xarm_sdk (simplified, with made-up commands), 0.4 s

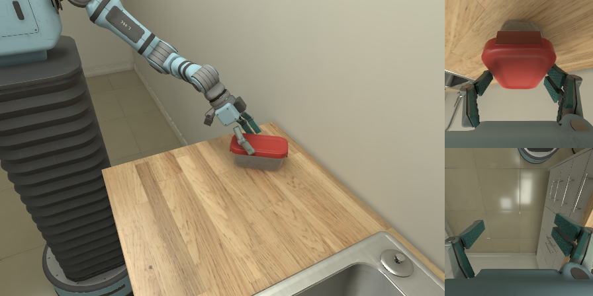R 553 -212 216, 0 0 -100, 0 100 0, 120. L 461 558 79, 41 46 -78, -81 59 -8, 97. Camera 1077 155 621, -71 35 -62, 44 90 1
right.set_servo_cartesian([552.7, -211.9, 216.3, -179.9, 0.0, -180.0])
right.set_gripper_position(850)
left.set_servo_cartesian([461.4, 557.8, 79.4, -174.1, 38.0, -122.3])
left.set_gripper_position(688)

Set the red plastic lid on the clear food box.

right.set_servo_cartesian([552.9, -211.9, 216.1, -180.0, -0.1, -180.0])
left.set_servo_cartesian([462.6, 560.6, 71.5, -179.1, 38.1, -125.3])
left.set_gripper_position(619)
